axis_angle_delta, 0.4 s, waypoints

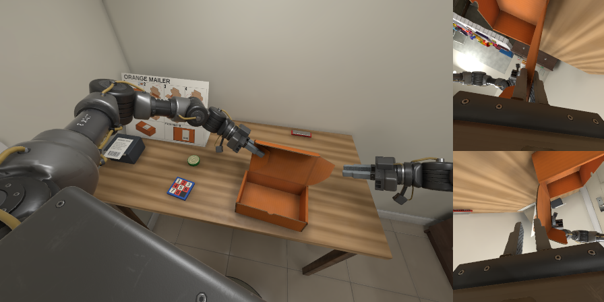R 621 -163 170, 2 88 -47, -99 9 14, 20. L 566 121 169, 1 -92 -40, 96 12 -25, 7. Base. Head 27 49. Camera 119 35 687, 58 29 -76, 45 -89 0

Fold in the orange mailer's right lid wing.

right position: 0.4 4.5 -1.2; rotation: -0.02 0.90 -0.44 5.1; gripper: 3.1
left position: 0.0 0.1 -0.3; rotation: 0.91 -0.41 0.09 0.7; gripper: 0.0
base: 0.0 0.0 0.0
